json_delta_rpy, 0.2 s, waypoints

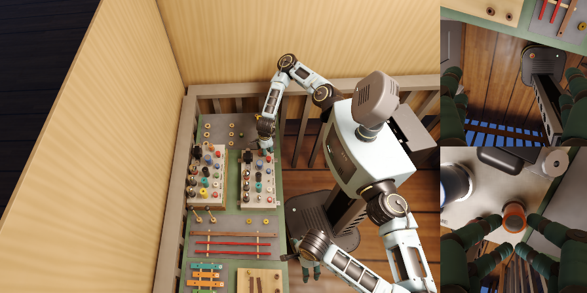R 316 -269 910, 0 0 -100, 14 -99 0, 26, tips 19 -20 129, 19 22 131, -19 9 127, -19 -9 127. L 340 300 1119, 0 0 -100, 0 -100 0, 112, tips 19 66 131, 19 -66 131, -19 -66 131, -19 66 131. Base. Camera 534 432 2176, 0 -53 -85, -97 19 -12

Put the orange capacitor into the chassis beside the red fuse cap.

{"right": {"position": {"x": -0.1, "y": -1.0, "z": 7.5}, "rotation": {"roll": 0.0, "pitch": 0.1, "yaw": 0.0}, "grip": 0.32, "thumb": {"thumb_x": 0.0, "thumb_y": -6.3, "thumb_z": 1.0}, "index": {"index_x": 0.0, "index_y": 3.0, "index_z": 0.0}, "middle": {"middle_x": 0.0, "middle_y": 13.0, "middle_z": 3.1}, "ring": {"ring_x": 0.0, "ring_y": -13.9, "ring_z": 3.2}}, "left": {"position": {"x": -0.1, "y": -0.1, "z": -0.1}}, "base": {"forward": -0.1, "left": 0.0, "turn_left": 0.0}}
